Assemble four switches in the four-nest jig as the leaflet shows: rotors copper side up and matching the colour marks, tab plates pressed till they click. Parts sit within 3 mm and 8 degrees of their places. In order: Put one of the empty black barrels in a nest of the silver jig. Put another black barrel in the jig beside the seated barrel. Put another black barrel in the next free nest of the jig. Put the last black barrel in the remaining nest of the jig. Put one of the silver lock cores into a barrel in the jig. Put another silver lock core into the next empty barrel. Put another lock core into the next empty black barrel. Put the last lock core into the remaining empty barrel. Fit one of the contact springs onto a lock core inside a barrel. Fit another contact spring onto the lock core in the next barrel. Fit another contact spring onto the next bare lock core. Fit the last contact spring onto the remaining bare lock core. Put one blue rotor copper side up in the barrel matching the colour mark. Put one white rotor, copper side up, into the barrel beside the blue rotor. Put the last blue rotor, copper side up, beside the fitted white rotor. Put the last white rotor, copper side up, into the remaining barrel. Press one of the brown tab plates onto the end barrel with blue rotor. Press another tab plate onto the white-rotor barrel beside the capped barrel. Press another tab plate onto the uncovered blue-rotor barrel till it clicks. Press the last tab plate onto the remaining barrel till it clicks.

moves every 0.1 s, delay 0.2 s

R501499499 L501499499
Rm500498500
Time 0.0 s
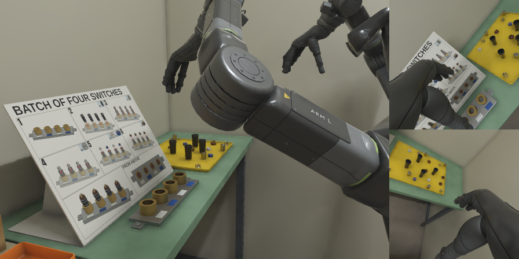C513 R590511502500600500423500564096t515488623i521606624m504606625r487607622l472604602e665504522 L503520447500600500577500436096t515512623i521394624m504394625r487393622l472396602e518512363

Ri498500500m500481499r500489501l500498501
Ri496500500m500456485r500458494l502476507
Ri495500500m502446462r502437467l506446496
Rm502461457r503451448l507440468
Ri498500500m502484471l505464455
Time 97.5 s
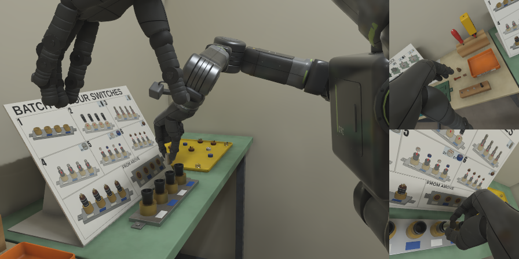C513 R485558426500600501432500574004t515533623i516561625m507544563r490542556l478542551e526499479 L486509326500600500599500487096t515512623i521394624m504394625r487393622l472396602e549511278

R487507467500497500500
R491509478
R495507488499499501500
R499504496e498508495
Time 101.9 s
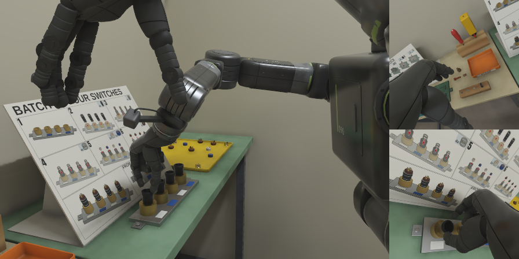C513 R477566408500600500429500570017t515525624i515569625m507544571r490540564l479539557e522507464 L486509326500600500599500487096t515512623i521394624m504394625r487393622l472396602e550511278

R501482500r500500502l500500502
R501489501m500500501
hold
hold
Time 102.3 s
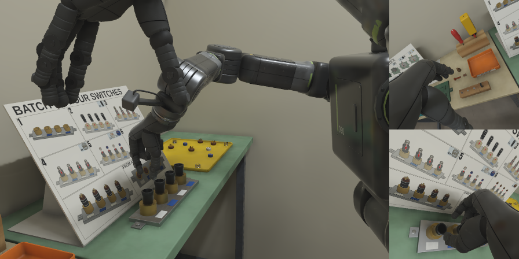C513 R477559408500600500429500570017t515525624i515569625m506544574r490540566l478539559e523504464 L486509326500600500599500487096t515512623i521394624m504394625r487393622l472396602e550511278

hold
Rt500498501i500502501
Rt500491502i500511502
Rt500479502i500523502
Rt500470499i500529499
Rt501473497i501523496
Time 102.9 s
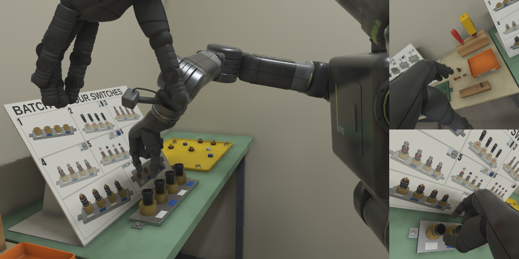C513 R477559408500600500429500570027t514519626i515577627m506544574r490540566l478539560e523504464 L486509326500600500599500487096t515512623i521394624m504394625r487393622l472396602e550511278

hold
hold
Ri500503499
hold
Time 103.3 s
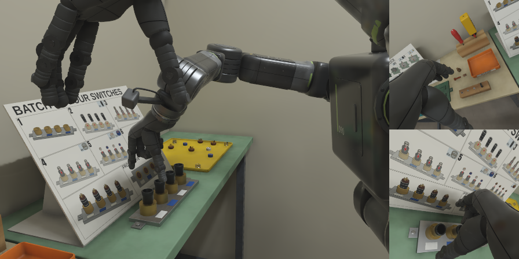C513 R477559408500600500429500570069t515489623i515603625m506544574r490540566l478539560e523504464 L486509326500600500599500487096t515512623i521394624m504394625r487393622l472396602e550511278

hold
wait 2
R502492502t500510501i500495501
R502484505500501500500t500515501i500489501
R503480514t500514499i500488501e504483509
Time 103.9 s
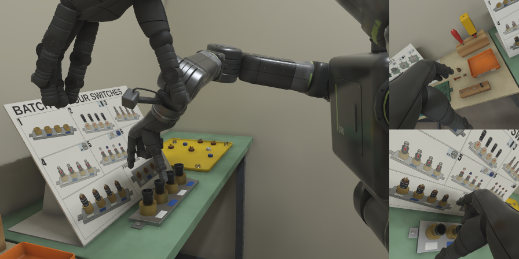C513 R477559408500600500429500570068t515491624i515603625m506544574r490540566l478539560e523504465 L486509326500600500599500487096t515512623i521394624m504394625r487393622l472396602e550511278

R504481525500502500500t500511493i500491498e507477519
R506484539500503500500t500512485i499490490e509479531
R507488550500504500500t500510485i500487482e511486542
R508493557500505500500t501510489i501490485e514486545 Le501499499
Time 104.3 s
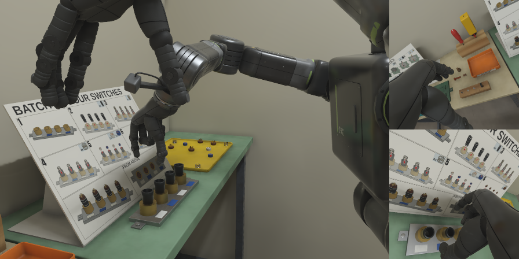C513 R478552417500600500431500572040t516510617i515587622m506544574r490540566l478539560e525496472 L486509326500600500599500487096t515512623i521394624m504394625r487393622l472396602e549511278

R508496558500506500500t501512495i502491492e518485545
R508497558500506499500t501508499i502490499e519490543
R508498558500506500500t500503500i500495500e520495542
R508500559501506499500i500495500
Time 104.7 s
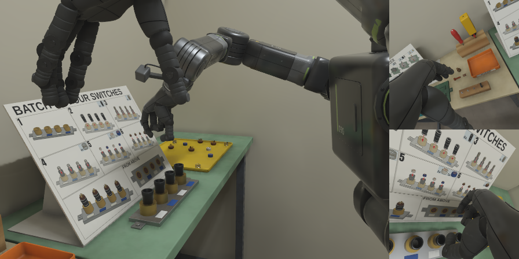C513 R481549439499600499436500577019t517523606i517572608m506544574r490540566l478539560e532491490 L486509326500600500599500487096t515512623i521394624m504394625r487393622l472396602e550510278

R506498560501507500500
R506499560500507500500t500501500
R505499559500507500500t500500499
R504499558500507500500t500502499i500497499m500500499r500500499l501500499e526504532
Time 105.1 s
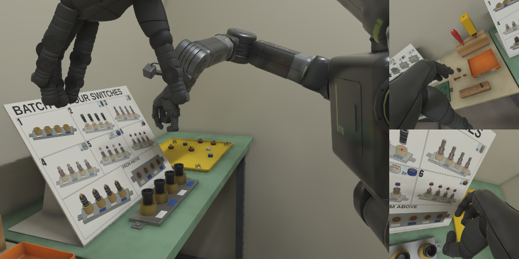C513 R484550462500600500444500583017t516524607i517567608m506544574r490540566l478539560e542493508 L486509326500600500599500487096t515512623i521394624m504394625r487393622l472396602e550511278

R503499559500507500500t501502500i500499500m500500501r500501500l501500500e527505530
R503499559500507500500i500499500m499500500e528504528
R502499559501507500500i500501500m500500501
R501499559501507500500t500501500i500501500
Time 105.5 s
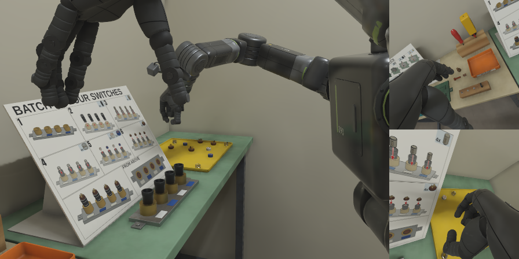C513 R485550485500600499452501587014t517526606i517566608m506544574r490540566l479539559e553495520 L486509326500600500599500487096t515512623i521394624m504394625r487393622l472396602e550511278

R500500559500507500500
R499499559500507500500
R499499558500507500500e519505513
R498499558501507501500e516506511
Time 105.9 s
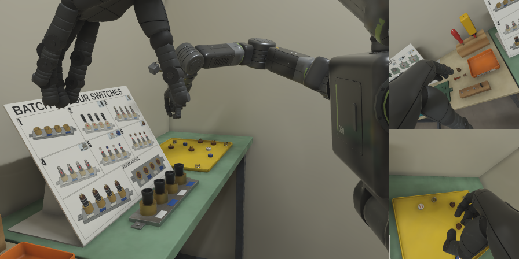C513 R485550509500600499460501592013t517527606i517567607m506544575r490541566l479539560e562499528 L486509326500600500599500487096t515512623i521394624m504394625r487393622l472396602e550511278

R498499559501507501500e513510510
R497502558500507500500e510511508
R497507558500507500500e506508505
R497515555501506501500
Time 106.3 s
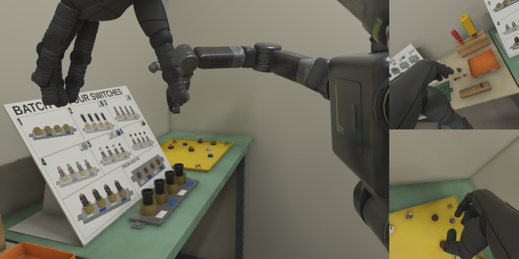C513 R484550532500600499469501595013t517527606i517567607m506544575r490541566l479539560e568502532 L486509326500600500599500487096t515512623i521394624m504394625r487393622l472396602e550511278

R498523550501506501500
R499535542501505500500
R498543533501505500500
R499548521500504501500
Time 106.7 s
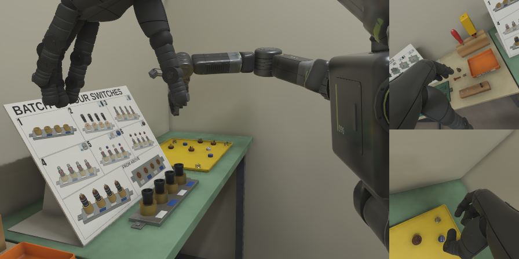C513 R483559552501600500477501597013t517527606i517567607m506544575r490541566l479539560e568506533 L486509326500600500599500487096t515512623i521394624m504394625r487393622l472396602e550510278

R499546512500504501500e493516498
R501536505e494510498
R501525501
R500512499
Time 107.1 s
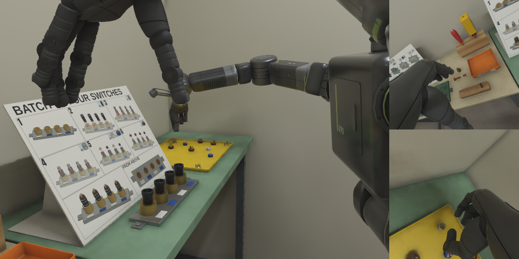C513 R483577559501600500482500598013t517527606i517567607m506544575r490541566l479539560e565513533 L486509327500600500599500487096t515512623i521394624m504394625r487393622l472396602e550511278

hold
hold
hold
hold
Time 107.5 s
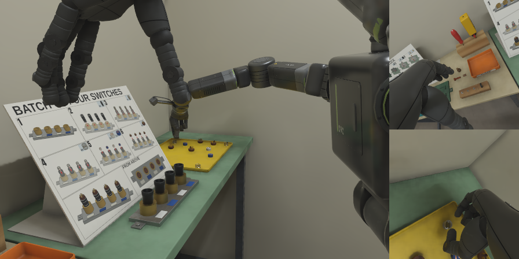C513 R482581559500600500482500598013t517527606i517567607m506544575r490541566l479539560e565514533 L486509326500600500599500487096t515512623i521394624m504394625r487393622l472396602e550511278

R501498499
R501498498
hold
R500498499
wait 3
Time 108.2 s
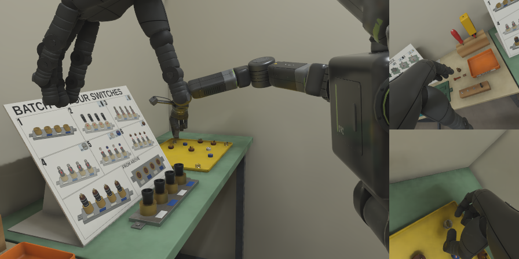C513 R482580559500600500482500598013t517527606i517567607m506544575r490541566l479539560e565514532 L486509326500600500599500487096t515512623i521394624m504394625r487393622l472396602e550511278

R501504501
R500508502
R500510502500501500500
R500509501
hold
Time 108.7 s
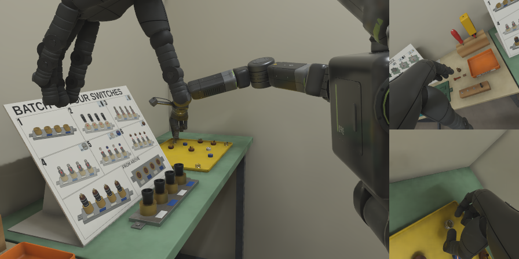C513 R482583559500600500482500598013t517527606i517567607m506544575r490541566l479539560e564515532 L486509326500600500599500487096t515512623i521394624m504394625r487393622l472396602e550511278

R501501500
hold
hold
hold
hold
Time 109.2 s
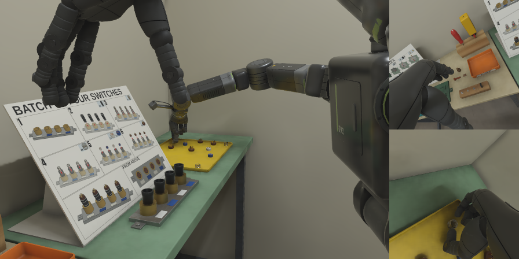C513 R482585559500600500483500598013t517527606i517567607m506544575r490541566l479539560e563516532 L486509326500600500599500487096t515512623i521394624m504394625r487393622l472396602e550511278

R501499500
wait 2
R501499500t500505500i500495500
Rt500510500
Rt500504500i500495500
R501499500t500501500i500495500
Rt500495500i500499500
Rt500498499i500499499m500500499r500500499l500500499
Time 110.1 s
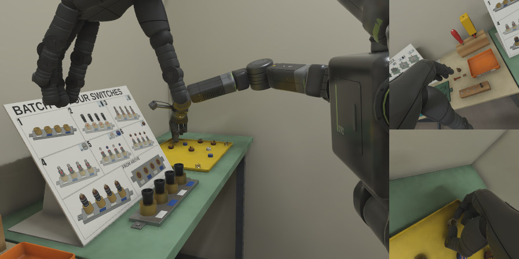C513 R482585559500600500483500598005t517533606i518562608m506544575r490541566l479539560e564516532 L486509326500600500599500487096t515512623i521394624m504394625r487393622l472396602e550511278

Rt501502498i501496498m500500497r500500497l500500497
Rt501505498i501495498
Rt500499501i500501501m500500501r500500501l500500501
Rt500501500i500499500
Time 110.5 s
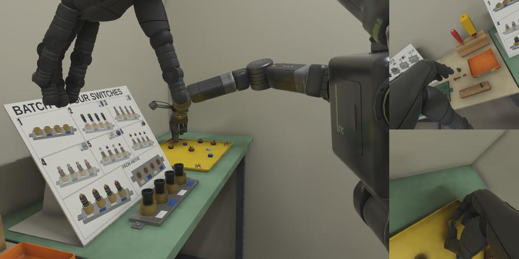C513 R482585559500600500483500598005t518532605i518559607m507544573r490541564l479539558e564516532 L486509326500600500599500487096t515512623i521394624m504394625r487393622l472396602e550511278

Rt500503499i500496498m500500498r500500499l500501499
Ri500497499r500500497
R501496500t500503499i501496499m500500497
R501491500t500504498i501495498m500500497r500500497l500500498
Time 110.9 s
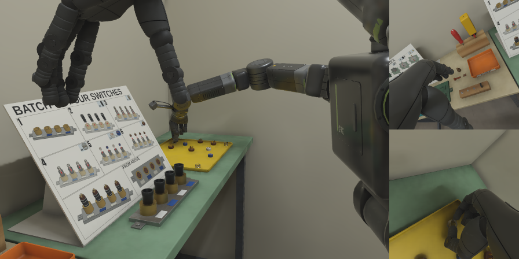C513 R482585559500600500483500598004t518532606i518560608m507544571r490541563l479540557e564516532 L486509326500600500599500487096t515512623i521394624m504394625r487393622l472396602e550511278

R501482498500499500500m500500497l501501498
R502472495500498500500t500505498i501494497m500500497r500500497l501501498
R503465487500497500500m500500497r500500497l500501498
R503462477500495500500e509484503
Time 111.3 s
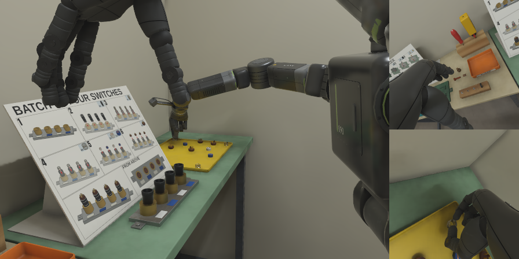C513 R482579559500600500481500598004t518533606i518560608m507544568r490541560l479541555e565514533 L486509327500600500599500487096t515512623i521394624m504394625r487393622l472396602e550511278

R504466464500494500500m500500497r499501498l500500498e508484502
R506474454500494500500e506486501
R507482447500493500500m500501498r500501498l500501498
R507490444500492500500
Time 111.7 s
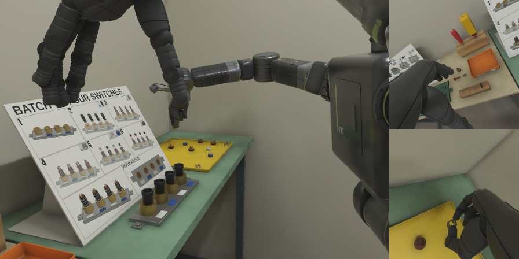C513 R483566546500600500474500597004t518533607i518559608m507544564r490541558l479541552e568508534 L486509326500600500599500487096t515512623i521394624m504394625r487393622l472396602e550511278

R506495443500492500500
R506498442499492499500i501495498r499502499
R507499441499491499500e488494493
R507499442499491500500e485491490
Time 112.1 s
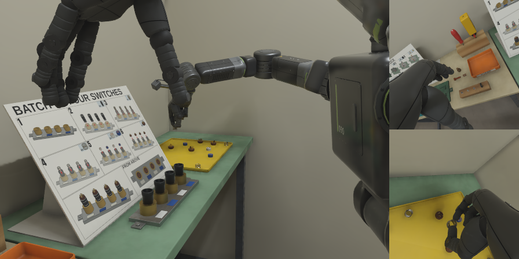C513 R485563524500600501464499593005t518533607i518559608m507545563r490542556l478542551e567506533 L486509326500600500599500487096t515512623i521394624m504394625r487393622l472396602e550511278

R507499442500491500500
R507499443500491500500
R508499443500491499500
R507499443499492499500
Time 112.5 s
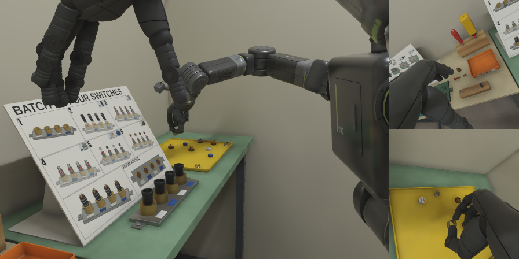C513 R488563500499600501453499588005t518533607i519559608m507545563r490543556l478542551e560504528 L486509326500600500599500487096t515512623i521394624m504394625r487393622l472396602e550511278

R507500443499492500500e474493478
R507500443499492500500e472492473
R507500443500493500500e471494471
R507501444500494500500e471496469
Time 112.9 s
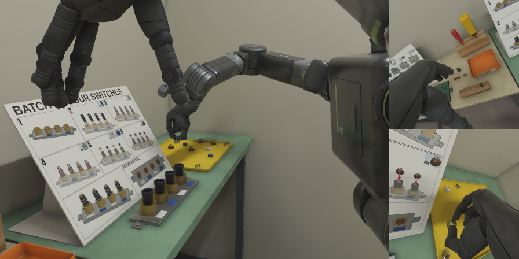C513 R490564478500600500443500582005t518533607i519559608m507545563r490543556l478542551e550501520 L486509326500600500599500487096t515512623i521394624m504394625r487393622l472396602e550511278

R507504449500494500500e473498468
R506504456499495500500
R505506467499497500500
R504509478
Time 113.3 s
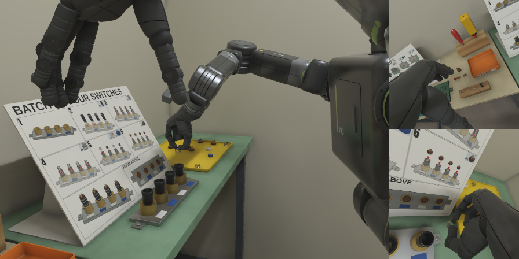C513 R492565457500600501437499577005t518533607i519559608m507545563r490543556l478542551e539500508 L486509326500600500599500487096t515512623i521394624m504394625r487393622l472396602e550511278

R502508489500499500500
R501504496
hold
R501499501499500500500
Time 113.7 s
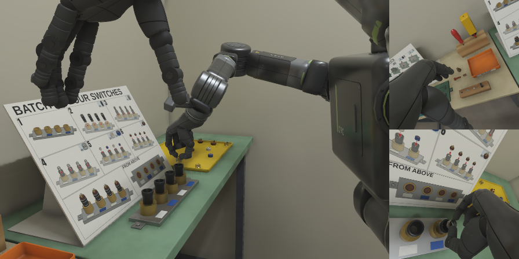C513 R492568451500600501436499576005t518533607i519559608m507545563r490543556l478542551e535502503 L486509326500600500599500487096t515512623i521394624m504394625r487393622l472396602e550511278

hold
hold
R501501501
R500502501
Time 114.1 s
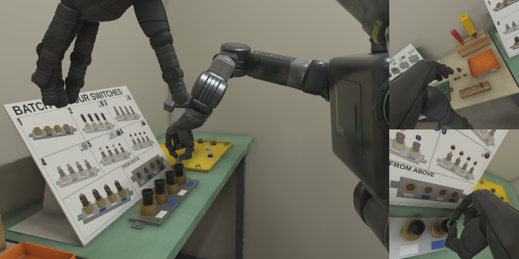C513 R492568451500600500436500576005t518533607i519559608m507545563r490543556l478542551e536502504 L486509326500600500599500487096t515512623i521394624m504394625r487393622l472396602e550511278

R500504501
R501504501
R501504501
R501504501
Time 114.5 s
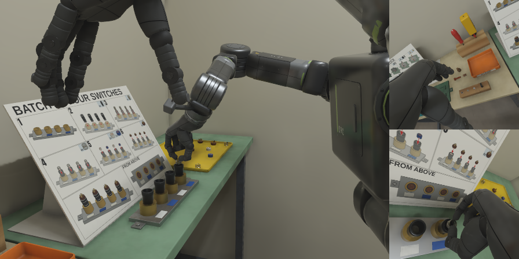C513 R492570451500600500436500576005t518533607i519559608m507545563r490543556l478542551e535503504 L486509326500600500599500487096t515512623i521394624m504394625r487393622l472396602e550511278

R501505501
R501505500
hold
hold
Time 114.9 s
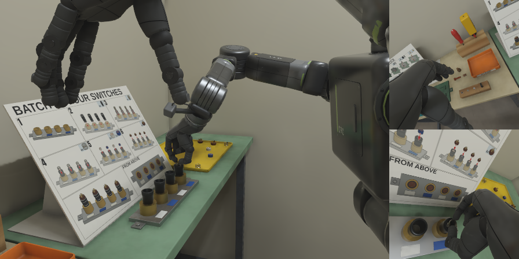C513 R492572451500600500436500576005t518533607i519559608m507545563r490543556l478542551e535504503 L486509326500600500599500487096t515512623i521394624m504394625r487393622l472396602e550511278

hold
hold
hold
R501499502
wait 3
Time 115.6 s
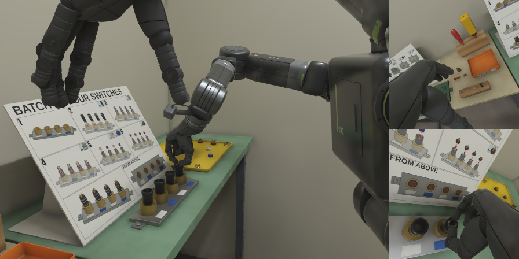C513 R492572451500600500436500576005t518533607i519559608m507545563r490543556l478542551e535505503 L486509326500600500599500487096t515512623i521394624m504394625r487393622l472396602e550511278

Rt501504498i501496498
Rt500501499i500499499
Rt500499500i500501500
Rt500498500
Rt500497500i500502500
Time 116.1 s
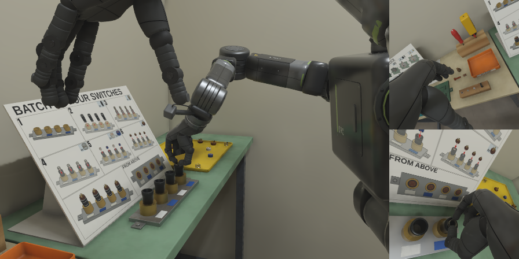C513 R492572451500600500436500576005t518533606i519560608m507545563r490543556l478542551e535505504 L486509326500600500599500487096t515512623i521394624m504394625r487393622l472396602e550511278

Rt500494501i499507500m500499504r500499502l500500502
Rt500496500m500498507r500498506l501498505
Rm500499507r500499504l501497505
Rm500500506r501497504l501498504
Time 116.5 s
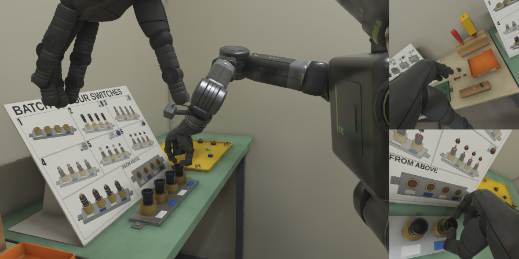C513 R492572451500600500436500576013t518527607i518566608m507543567r490542558l478541553e535505504 L486509326500600500599500487096t515512623i521394624m504394625r487393622l472396602e550511278

Rt499500500m500501504r501498504l500500503
R502498501l500500502
R502491502r500500502l500500502
R503483505r499500502
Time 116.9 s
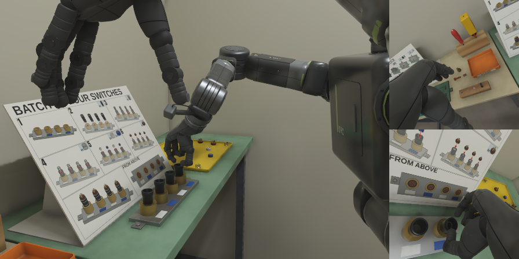C513 R492572451500600500436500576014t517527607i518567608m507544573r491539564l479540558e535505504 L486509326500600500599500487096t515512623i521394624m504394625r487393622l472396602e550511278

R506480514500499500500m500500501r499501501e511487511
R510482524500498500500r500501501
R516487537500497500500
R520492545500497500500
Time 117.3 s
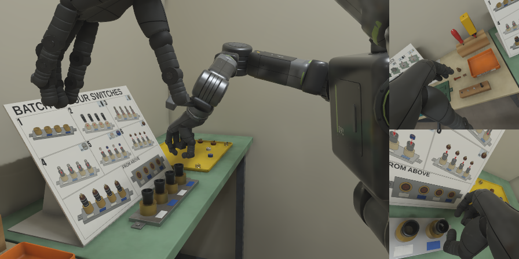C513 R494565455500600500435500576014t517527607i518567608m507544574r490540565l478539559e539500508 L486509326500600500599500487096t515512623i521394624m504394625r487393622l472396602e550511278

R520499547500497500500
R518504542e537506535
R515512535500498500500e531508526
R513517528500498500500
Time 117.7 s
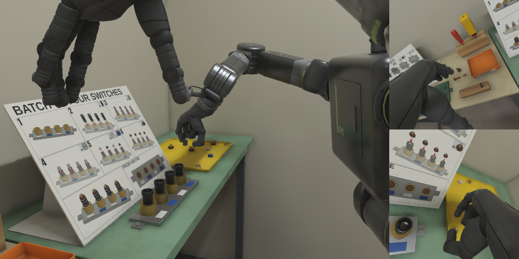C513 R502565473500600500432500573014t517527607i518567608m507544574r490540566l478539559e554502524 L486509326500600500599500487096t515512623i521394624m504394625r487393622l472396602e550511278

R510525522500498500500
R507529516500498500500
R505529510
R503524505
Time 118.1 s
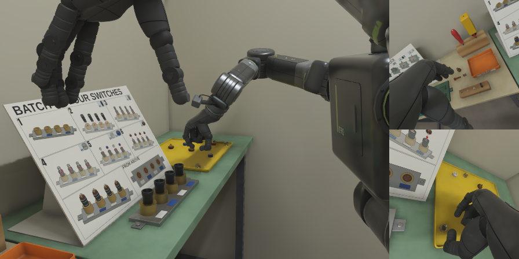C513 R505574482500600499430500571014t517527607i518567608m507544574r490540566l478539559e563508531 L486509326500600500599500487096t515512623i521394624m504394625r487393622l472396602e550511278

R501514502
hold
R501499500
hold
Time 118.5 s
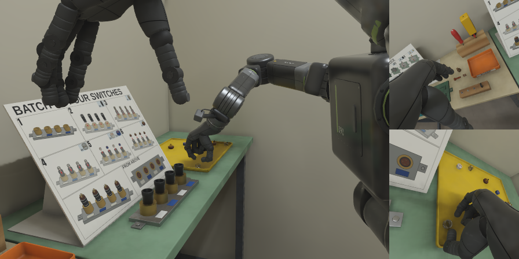C513 R506581483500600500429500571014t517527607i518567608m507544574r490540566l478539559e563511531 L486509326500600500599500487096t515512623i521394624m504394625r487393622l472396602e550511278

hold
R499503501
R498508502e498500499
R499511502
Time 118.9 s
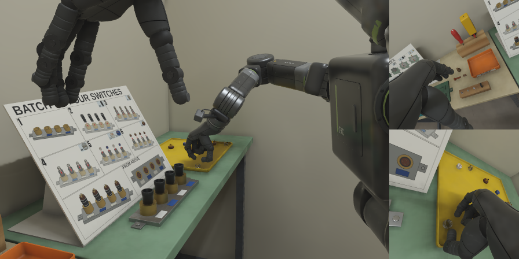C513 R506581483500600500429500571014t517527607i518567608m507544574r490540566l478539559e563511531 L486509326500600500599500487096t515512623i521394624m504394625r487393622l472396602e550511278

R500509501
hold
R501501500
hold
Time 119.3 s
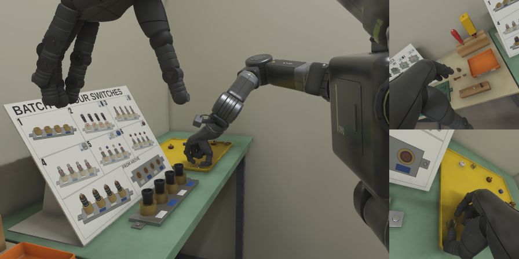C513 R505585483500600500429500571014t517527607i518567608m507544574r490540566l478539559e562512531 L486509326500600500599500487096t515512623i521394624m504394625r487393622l472396602e550511278

hold
Rt500505500i500494500
hold
Ri501494500
Ri501495500
Rt500501500
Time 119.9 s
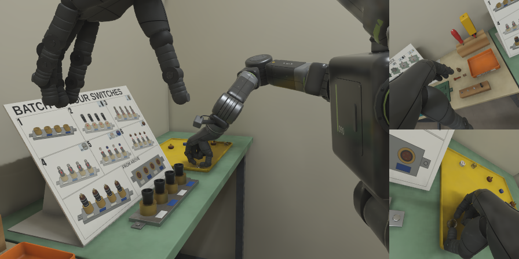C513 R505585483500600500429500571007t517531607i518562608m507544574r490540566l478539559e562512531 L486509326500600500599500487096t515512623i521394624m504394625r487393622l472396602e550511278

Rt501498499i500499499
Rt501501498i500497497m500500498r500500499l500500499
Rm500500497r500500497l500500497
R501497501t500504499i501495499m500500497l501500497
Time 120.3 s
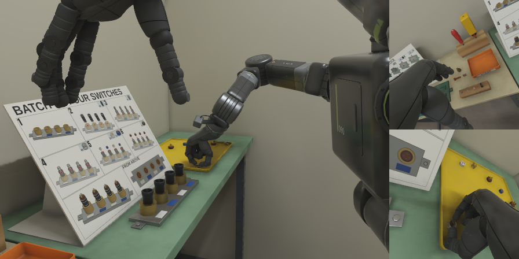C513 R505585483500600500429500571006t517531606i518559608m507544574r490540566l478539559e562512531 L486509326500600500599500487096t515512623i521394624m504394625r487393622l472396602e550511278

R501492501t500504499i501495499m500500497r500500497
R500483499m500500497r500500497l501501498
R500474497i501494497m500500497l500501498
R499469493m500500497r500500497l500500498
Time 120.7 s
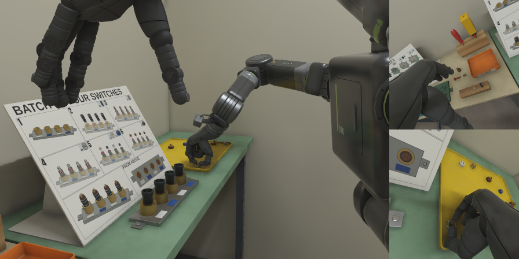C513 R505583483500600500429500571004t518532607i519558608m507544570r490540562l479540556e562511531 L486509326500600500599500487096t515512623i521394624m504394625r487393622l472396602e550511278

R496468489m500500497l500500498
R494471482m500500497r500501497l500501498e486482488
R492475477
R489480470m500500497l500501498
